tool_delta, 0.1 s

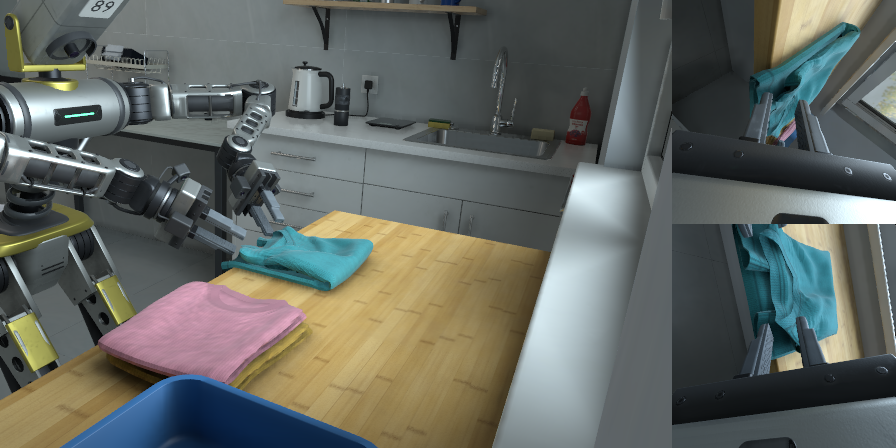R -157 348 939, 87 48 12, 50 -84 -23, 28. L -101 351 1050, 48 49 -73, 50 -84 -23, 28. Base. Camera 386, 2 31 95, 100 -6 0

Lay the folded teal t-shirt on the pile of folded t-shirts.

R501500504 L500500504
